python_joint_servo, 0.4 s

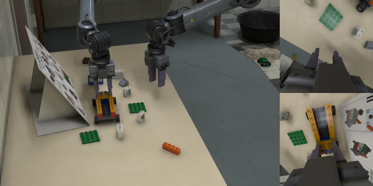R joints 0 5 -39 87 -34 -82 31, 306 -12 78, 0 0 -100, 66 -75 0, 38. L joints -29 26 -42 114 13 -75 16, 143 128 87, 0 0 -100, -35 -94 0, 45. Torso joints 697. Base. Camera 1465 940 925, -72 -49 -50, -55 84 -3
right.servo_j([0.003, 0.091, -0.679, 1.511, -0.599, -1.433, 0.550])
right.gripper.move(0.038)
left.servo_j([-0.512, 0.446, -0.737, 1.988, 0.219, -1.317, 0.272])
left.gripper.move(0.045)
torso.move(0.697)
base.move(0.000, 0.000, 0.000)

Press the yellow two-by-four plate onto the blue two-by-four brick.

right.servo_j([0.017, 0.109, -0.717, 1.479, -0.573, -1.400, 0.559])
left.servo_j([-0.513, 0.447, -0.740, 1.989, 0.220, -1.317, 0.273])
